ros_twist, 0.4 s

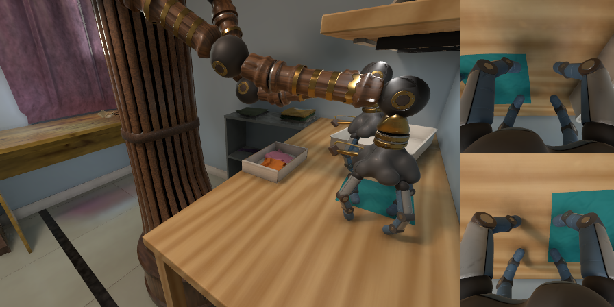R 795 11 819, 0 0 -100, 67 74 0, 93, tips 0 -56 179, 56 0 179, 0 56 179, -57 0 179. L 746 238 845, 14 1 -99, -73 68 -10, 93, tips 0 56 179, 56 0 179, 0 -56 179, -56 0 179. Base. Camera 825 -540 1178, -62 68 -40, 75 66 -4

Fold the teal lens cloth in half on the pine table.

right_twist: {linear: {x: 0.000, y: 0.000, z: 0.000}, angular: {x: 0.00, y: 0.00, z: 0.00}}
right_gripper: {position: 0.091}
right_thumb: {thumb_x: 0.000, thumb_y: 0.000, thumb_z: 0.000}
right_index: {index_x: 0.000, index_y: 0.000, index_z: 0.000}
right_middle: {middle_x: 0.000, middle_y: 0.000, middle_z: 0.000}
right_ring: {ring_x: 0.000, ring_y: 0.000, ring_z: 0.000}
left_twist: {linear: {x: 0.051, y: 0.011, z: -0.030}, angular: {x: 0.00, y: 0.21, z: 0.03}}
left_gripper: {position: 0.093}
left_thumb: {thumb_x: 0.000, thumb_y: 0.000, thumb_z: 0.000}
left_index: {index_x: 0.000, index_y: 0.000, index_z: 0.000}
left_middle: {middle_x: 0.000, middle_y: 0.000, middle_z: 0.000}
left_ring: {ring_x: 0.000, ring_y: 0.000, ring_z: 0.000}
cmd_vel: {linear: {x: 0.000, y: 0.000}, angular: {z: 0.000}}
